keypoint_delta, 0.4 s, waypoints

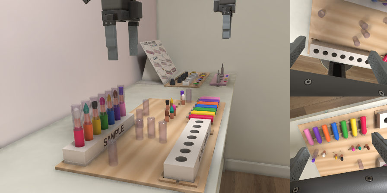R 278 14 905, 0 100 0, -34 0 -94, 110. L -52 43 625, 0 100 0, 33 0 94, 110. Base. Camera 315, -1 24 97, 100 4 0

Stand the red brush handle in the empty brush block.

R502500499499499501499500501 L502499500499499500499499500 B537503585
